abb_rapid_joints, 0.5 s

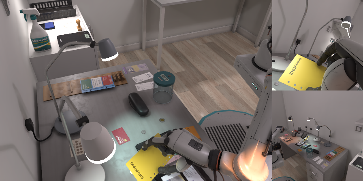R joints -51 68 60 -109 97 111, 722 404 118, 58 -28 -76, 50 -62 61, 48, tips 22 20 176, 21 115 178, 9 63 96, -14 59 86, -31 57 77. Torso joints 506. Base. Camera 841 824 809, -10 -75 -66, -99 14 -1
MoveAbsJ [-51.4,67.6,60.3,-108.7,96.6,110.9], vmax, fine, tool0;
g_MoveTo 47.8;
Set_thumb [21.8,19.7,176.3];
Set_index [21.4,115.0,178.1];
Set_middle [8.6,62.5,96.0];
Set_ring [-14.1,58.6,85.7];
Set_little [-30.7,57.4,77.5];
Set_torso [506.3];
Set_base [0.0,0.0,0.0];

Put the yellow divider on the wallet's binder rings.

MoveAbsJ [-51.7,68.1,63.3,-105.4,114.2,110.1], vmax, fine, tool0;
g_MoveTo 33.3;
Set_thumb [21.8,23.6,176.0];
Set_index [22.0,111.1,178.2];
Set_middle [8.7,62.5,96.1];
Set_ring [-14.2,58.6,85.7];
Set_little [-30.2,57.4,77.5];
Set_base [0.1,-0.1,0.0];
